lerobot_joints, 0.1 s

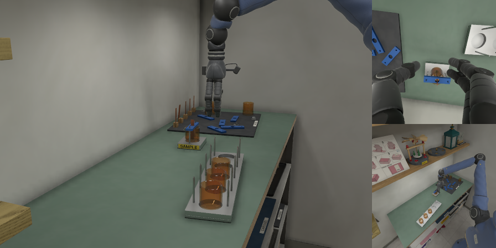R joints 23 128 -38 118 -64 26 56, 380 -749 141, 0 1 -100, 66 75 0, 65, tips 0 -45 176, 15 43 178, -15 43 177. Torso joints 529. Base. Camera 1080 323 415, -46 -85 -25, -88 47 0
{"j1.pos": 22.6, "j2.pos": 127.7, "j3.pos": -37.9, "j4.pos": 118.3, "j5.pos": -64.2, "j6.pos": 25.6, "j7.pos": 56.0, "grip.pos": 43, "thumb_x.pos": 0.0, "thumb_y.pos": -44.5, "thumb_z.pos": 176.2, "index_x.pos": 15.2, "index_y.pos": 43.3, "index_z.pos": 177.8, "middle_x.pos": -15.2, "middle_y.pos": 43.4, "middle_z.pos": 177.5, "t1.pos": 529.5, "forward.pos": 0.0, "left.pos": 0.0, "turn_left.pos": 0.0}

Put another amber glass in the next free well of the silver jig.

{"j1.pos": 24.2, "j2.pos": 129.4, "j3.pos": -43.4, "j4.pos": 114.6, "j5.pos": -63.1, "j6.pos": 26.4, "j7.pos": 49.6, "grip.pos": 43, "thumb_x.pos": 0.0, "thumb_y.pos": -44.8, "thumb_z.pos": 176.2, "index_x.pos": 15.2, "index_y.pos": 43.7, "index_z.pos": 177.8, "middle_x.pos": -15.2, "middle_y.pos": 43.7, "middle_z.pos": 177.5, "t1.pos": 528.9, "forward.pos": 0.0, "left.pos": 0.1, "turn_left.pos": 0.0}
